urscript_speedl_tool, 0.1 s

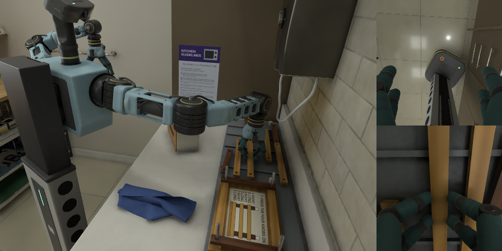R 255 532 819, 0 100 0, -98 0 22, 15, tips 19 -15 130, 19 16 130, -19 16 130, -19 -15 130. L -459 341 1285, 0 100 0, 99 0 -17, 112, tips 19 66 131, 19 -66 131, -19 -66 131, -19 66 131. Base. Camera 563, 1 45 90, 100 -2 0

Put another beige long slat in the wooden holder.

speedl(in_tool([0.132, 0.050, -0.111, 0.00, 0.00, 0.00]), a=5) # right
rq_move(254) # right
set_thumb([0.000, 0.000, 0.000]) # right
set_index([0.000, 0.000, 0.000]) # right
set_middle([0.000, 0.000, 0.000]) # right
set_ring([0.000, 0.000, 0.000]) # right
speedl(in_tool([0.000, 0.000, 0.000, 0.00, 0.00, 0.00]), a=5) # left
rq_move(0) # left
set_thumb([0.000, 0.000, 0.000]) # left
set_index([0.000, 0.000, 0.000]) # left
set_middle([0.000, 0.000, 0.000]) # left
set_ring([0.000, 0.000, 0.000]) # left
set_base([0.000, 0.000, 0.00])
